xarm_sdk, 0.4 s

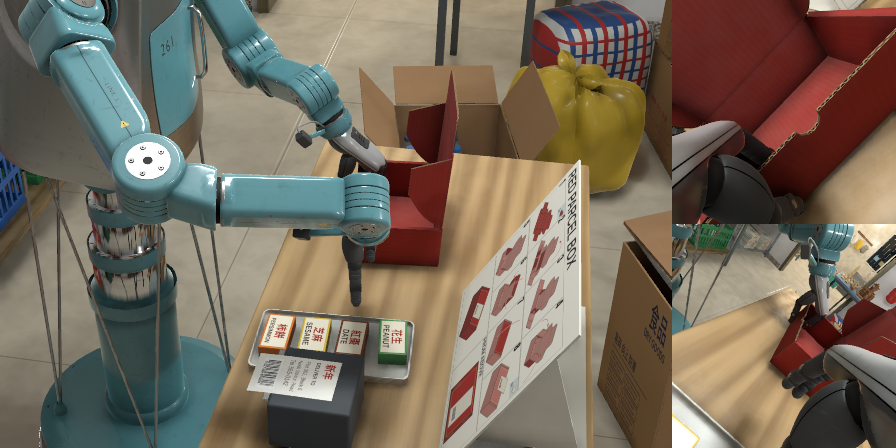R 501 -290 94, 0 1 -100, -7 100 1, 93, tips 15 -7 124, 21 101 126, 4 101 126. L 440 28 23, -13 -1 -99, -99 -10 13, 0, tips 16 -41 122, 22 -53 124, 4 -53 123. Base. Camera 711 -1530 1020, -16 82 -55, 98 19 0
right.set_servo_cartesian([500.6, -290.4, 94.0, 179.3, 0.1, -175.8])
right.set_gripper_position(824)
right.move_thumb(14.8, -7.3, 124.5)
right.move_index(20.9, 100.8, 125.7)
right.move_middle(3.9, 100.7, 125.5)
left.set_servo_cartesian([440.5, 28.4, 22.7, 172.7, 0.1, -84.1])
left.set_gripper_position(0)
left.move_thumb(16.2, -41.2, 122.4)
left.move_index(21.7, -53.0, 123.8)
left.move_middle(4.1, -52.8, 123.4)
base.move(0.0, 0.0, 0.0)

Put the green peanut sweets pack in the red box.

right.set_servo_cartesian([504.6, -297.1, 92.4, 179.9, 0.2, -172.5])
right.move_thumb(14.8, -7.4, 124.6)
right.move_middle(3.9, 100.9, 125.5)
left.set_servo_cartesian([440.3, 28.4, 22.6, 172.6, 0.1, -84.2])
left.move_thumb(20.1, -73.7, 103.4)
left.move_index(18.9, -31.4, 112.3)
left.move_middle(5.1, -42.8, 117.4)
